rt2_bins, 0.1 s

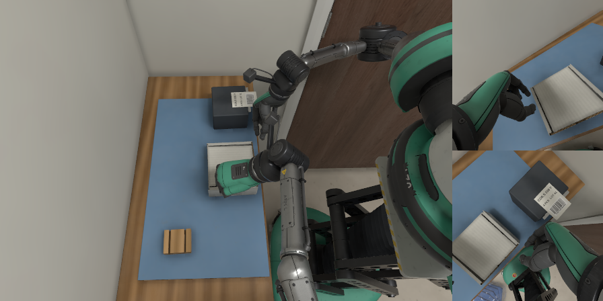R 360 -231 94, 3 65 -76, 34 -72 -60, 10, tips 15 29 125, 15 64 125, 7 43 74, -10 40 66, -22 39 60. L 435 -67 114, 2 -14 -99, -99 -10 0, 10, tips 15 -29 124, 15 -65 126, 6 -43 74, -10 -40 66, -22 -39 60. Base. Camera 437 240 799, 2 -50 -87, -100 -6 1

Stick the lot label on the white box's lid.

0 127 124 128 133 132 115 229 128 128 128 128 128 128 128 128 128 128 128 128 128 128 128 128 128 128 128 128 129 229 128 128 128 128 128 128 128 128 128 128 128 128 128 128 128 128 128 128
